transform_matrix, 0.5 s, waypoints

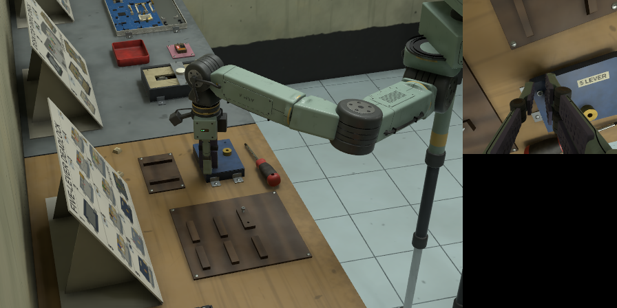R 766 6 38, 0 0 -100, -25 -97 0, 15. Base. Camera 982 1520 1063, -15 -82 -55, -98 18 -1
matrix: 0.969 -0.247 -0.004 0.766 -0.247 -0.969 -0.002 0.006 -0.003 0.003 -1.000 0.038; gripper: 0.015
base: 0.000 0.000 0.000

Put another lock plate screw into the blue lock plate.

matrix: 0.991 -0.089 0.104 0.764 -0.091 -0.996 0.009 0.014 0.103 -0.019 -0.995 0.063; gripper: 0.022
